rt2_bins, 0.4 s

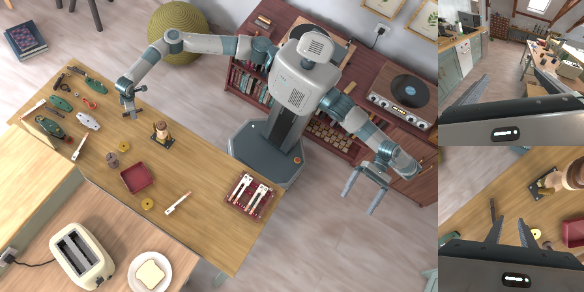R 656 -568 126, -4 3 -100, 60 80 0, 40. L 450 534 450, 94 12 -32, 23 -91 35, 128. Base. Camera 1235 297 1945, -37 -21 -91, -64 76 8

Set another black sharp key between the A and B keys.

0 109 90 99 125 123 156 175 128 128 128 128 128 128 0 128 128 128
